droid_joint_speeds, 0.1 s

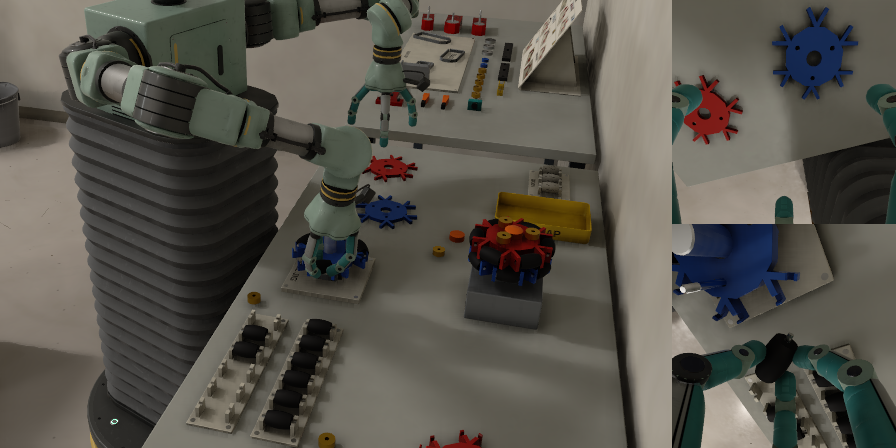R joints 103 25 -119 86 -91 87 -118, 508 -146 919, -20 3 -98, 79 -59 -17, 22, tips 0 -25 147, 13 9 149, -14 9 149. L joints 96 64 -87 132 -121 115 -26, 361 284 999, 0 -1 -100, 55 -84 0, 139, tips 0 78 147, 67 -39 146, -67 -39 147. Torso joints 366. Base. Camera 1157 -1076 1651, -48 72 -50, 82 57 2

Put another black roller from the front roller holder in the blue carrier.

[-0.23, -0.56, 0.02, -0.90, 0.20, 0.43, -1.38, 0.95, 0.000, 0.000, 0.000, 0.000, 0.000, 0.000, 0.000, 0.000, 0.000, 0.00, 0.00, 0.00, 0.01, 0.00, 0.00, 0.01, 0.02, 0.000, 0.000, 0.000, 0.000, 0.000, 0.000, 0.000, 0.000, 0.000, 0.000, 0.000, 0.000, 0.00]
